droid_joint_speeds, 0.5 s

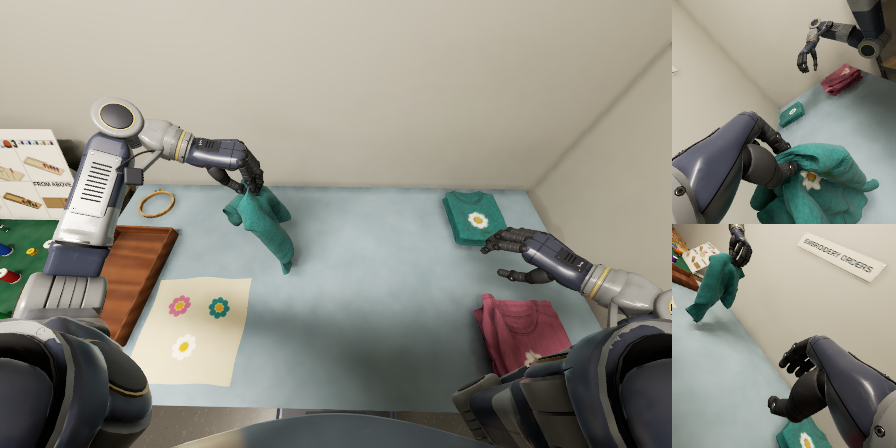R joints 82 13 -16 109 81 -113 -63, 341 -337 262, 38 32 -86, 67 55 50, 44, tips 15 17 124, 21 76 125, 4 76 125, -13 76 122, -28 78 109. L joints 53 61 -55 82 107 -92 -61, 479 182 332, 2 -34 -94, -7 94 -35, 5, tips 17 -31 125, 22 -51 126, 8 -51 126, -12 -49 122, -28 -48 109. Torso joints 684. Base. Head 0 55. Camera 106 0 734, 57 0 -82, 0 -100 0

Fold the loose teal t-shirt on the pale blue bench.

[0.00, 0.00, 0.00, 0.00, 0.00, 0.00, 0.00, 0.54, 0.000, 0.000, 0.000, 0.000, 0.000, 0.000, 0.000, 0.000, 0.000, 0.000, 0.000, 0.000, 0.000, 0.000, 0.000, 0.04, 0.00, 0.02, -0.04, 0.01, -0.05, -0.05, 1.00, 0.000, 0.000, 0.000, 0.000, 0.000, 0.000, 0.000, 0.000, 0.000, 0.000, 0.000, 0.000, 0.000, 0.000, 0.000, 0.000, 0.000, -0.025, -0.011, 0.00, 0.00]
